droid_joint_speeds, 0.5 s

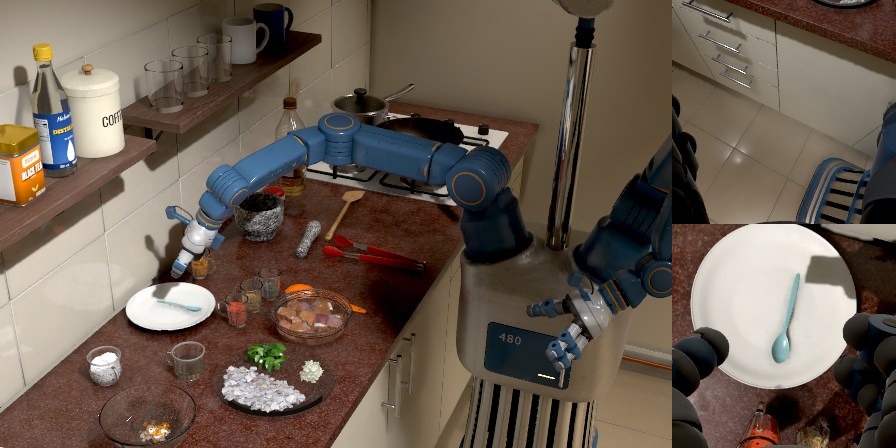R joints 98 64 86 79 71 -71 -24, 327 -742 138, 10 -48 -87, -98 -20 -1, 65, tips 0 -44 114, 15 43 115, -16 44 115. L joints -5 20 -17 142 95 41 -71, 389 66 211, 40 -75 -53, -87 -49 4, 115, tips 0 72 116, 15 -71 117, -15 -71 117. Torso joints 267. Camera 1872 283 1191, -81 -35 -47, -40 92 1

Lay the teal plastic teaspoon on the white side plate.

[0.24, -0.26, 0.19, 0.60, -0.11, -0.08, 0.34, 0.43, 0.000, 0.000, 0.000, 0.000, 0.000, 0.000, 0.000, 0.000, 0.000, 0.00, -0.01, 0.00, 0.00, -0.01, -0.01, 0.01, 0.00, 0.000, 0.000, 0.000, 0.000, 0.000, 0.000, 0.000, 0.000, 0.000, -0.003]
